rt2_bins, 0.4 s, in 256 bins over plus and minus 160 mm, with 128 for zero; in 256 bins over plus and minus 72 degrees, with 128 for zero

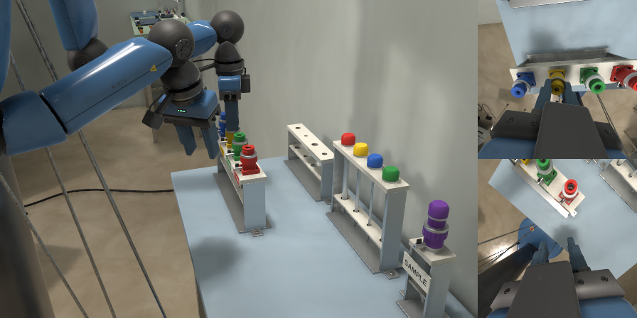R 304 -83 228, 19 24 -95, 78 -62 0, 40. L 413 127 189, 1 0 -100, -26 -96 0, 25. Base. Camera 191 -887 584, 20 88 -43, 97 -24 -4

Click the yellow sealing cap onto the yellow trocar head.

0 128 128 128 128 128 128 147 128 128 121 128 128 128 255 128 128 128
